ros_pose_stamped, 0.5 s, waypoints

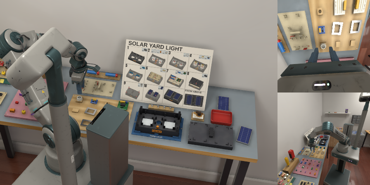R 253 -398 88, 0 0 -100, -32 95 0, 37. Base. Camera -643 791 1453, 32 -65 -69, -88 -47 3
pose: {position: {x: 0.2531, y: -0.3983, z: 0.0877}, orientation: {x: 0.160, y: -0.987, z: -0.001, w: 0.001}}
gripper: {position: 0.0366}
base: {forward: 0.0000, left: 0.0000, turn_left: 0.000}

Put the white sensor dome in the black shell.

pose: {position: {x: 0.2671, y: -0.3983, z: 0.0517}, orientation: {x: 0.159, y: -0.987, z: -0.001, w: 0.000}}
